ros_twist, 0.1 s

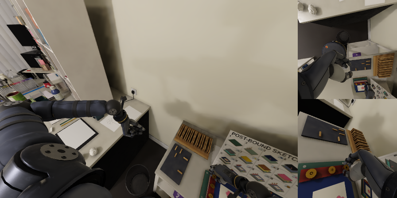R 457 -230 62, 0 0 -100, 67 74 0, 13, tips 14 34 123, 24 61 125, 6 61 125, -10 42 56, -22 41 51. L 389 235 305, 33 -81 -49, 19 -45 87, 17, tips 15 -31 125, 24 -62 126, 6 -63 125, -10 -40 66, -21 -39 60. Base. Camera 125 41 809, 67 37 -64, 48 -88 0

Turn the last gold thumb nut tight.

right_twist: {linear: {x: 0.007, y: 0.008, z: -0.001}, angular: {x: -0.03, y: -0.01, z: -1.14}}
right_gripper: {position: 0.000}
right_thumb: {thumb_x: 0.000, thumb_y: 0.000, thumb_z: 0.000}
right_index: {index_x: 0.000, index_y: 0.000, index_z: 0.000}
right_middle: {middle_x: 0.000, middle_y: 0.000, middle_z: 0.000}
right_ring: {ring_x: 0.000, ring_y: 0.000, ring_z: 0.000}
right_little: {little_x: 0.000, little_y: 0.000, little_z: 0.000}
left_twist: {linear: {x: 0.000, y: 0.000, z: 0.000}, angular: {x: 0.00, y: 0.00, z: 0.00}}
left_gripper: {position: 0.016}
left_thumb: {thumb_x: 0.000, thumb_y: 0.000, thumb_z: 0.000}
left_index: {index_x: 0.000, index_y: 0.000, index_z: 0.000}
left_middle: {middle_x: 0.000, middle_y: 0.000, middle_z: 0.000}
left_ring: {ring_x: 0.000, ring_y: 0.000, ring_z: 0.000}
left_little: {little_x: 0.000, little_y: 0.000, little_z: 0.000}
cmd_vel: {linear: {x: 0.000, y: 0.000}, angular: {z: 0.00}}
